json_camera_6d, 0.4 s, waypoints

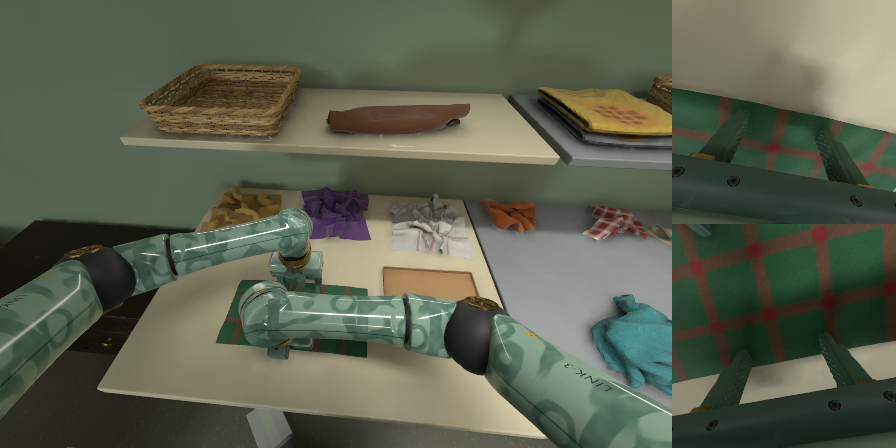R -96 249 559, 1 57 82, 100 6 -6, 74. L -86 155 651, 0 69 72, 100 6 -6, 74. Base. Head 6 46. Camera 1409, 0 -70 -72
{"right": {"position": [-0.096, 0.249, 0.559], "rotation": [0.081, -0.823, 0.563, 0.997, 0.059, -0.058], "gripper": 0.074}, "left": {"position": [-0.086, 0.155, 0.651], "rotation": [0.090, -0.722, 0.686, 0.996, 0.062, -0.065], "gripper": 0.074}, "base": [0.000, 0.000, 0.000], "head": [0.101, 0.800]}

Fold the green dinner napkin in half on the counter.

{"right": {"position": [-0.096, 0.249, 0.560], "rotation": [0.081, -0.822, 0.563, 0.997, 0.058, -0.058], "gripper": 0.064}, "left": {"position": [-0.086, 0.157, 0.652], "rotation": [0.090, -0.718, 0.690, 0.996, 0.060, -0.067], "gripper": 0.067}, "base": [0.000, 0.000, 0.000], "head": [0.101, 0.801]}
